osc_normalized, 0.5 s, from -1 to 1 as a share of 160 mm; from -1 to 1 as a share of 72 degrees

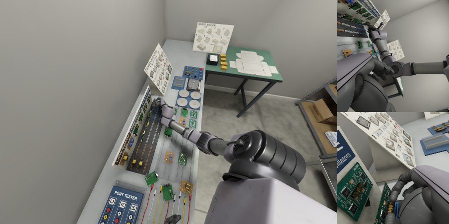R 604 -473 50, 79 21 -58, 20 -98 -8, 11, tips 16 28 109, 22 62 110, 5 45 63, -12 43 56, -28 40 51. L 65 53 235, -60 -77 22, -75 64 19, 96, tips 15 12 123, 26 -105 124, 5 -106 125, -16 -106 122, -40 -102 103. Base. Head -57 57. Camera 198 -59 805, 29 -46 -84, -84 -54 0

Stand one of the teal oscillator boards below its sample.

[0.002, 0.016, -0.113, 0.004, 0.006, 0.019, 1.00, 0.000, 0.000, 0.000, 0.000, 0.000, 0.000, 0.000, 0.000, 0.000, 0.000, 0.000, 0.000, 0.000, 0.000, 0.000, 0.000, 0.000, 0.000, 0.000, 0.000, 0.000, -1.00, 0.000, 0.000, 0.000, 0.000, 0.000, 0.000, 0.000, 0.000, 0.000, 0.000, 0.000, 0.000, 0.000, 0.000, 0.000, 0.000, 0.000, 0.000, 0.000, 0.000]
